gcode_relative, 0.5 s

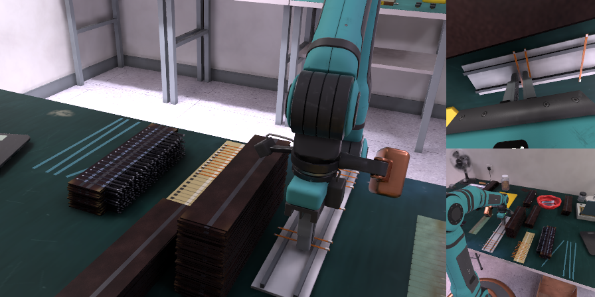R 603 19 23, 0 0 -100, -100 5 0, 10. Camera 1165 100 470, -82 -33 -47, -37 93 1

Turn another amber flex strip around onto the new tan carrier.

G91 G1 X0.0 Y-0.4 Z-0.3 A0.0 B0.0 C0.0 S0.1
